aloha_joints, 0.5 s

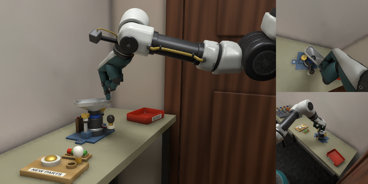R joints 15 20 88 -10 -80 53, 488 -441 125, 0 0 -100, 58 -81 0, 0, tips 21 44 80, 17 47 124, 6 44 75, -10 40 66, -22 39 60. Torso joints 452. Base. Camera 412 359 284, -1 -98 -18, -100 1 0
[0.265, 0.345, 1.528, -0.176, -1.396, 0.918, 0.00, 0.021, 0.044, 0.080, 0.017, 0.047, 0.124, 0.006, 0.044, 0.075, -0.010, 0.040, 0.066, -0.022, 0.039, 0.060, 0.452, 0.000, 0.000, 0.000]

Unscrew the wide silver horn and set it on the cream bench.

[0.434, 0.319, 1.313, -0.202, -1.333, 0.877, 0.00, 0.021, 0.045, 0.081, 0.017, 0.049, 0.125, 0.006, 0.043, 0.074, -0.010, 0.040, 0.066, -0.022, 0.039, 0.059, 0.452, 0.000, 0.000, 0.000]
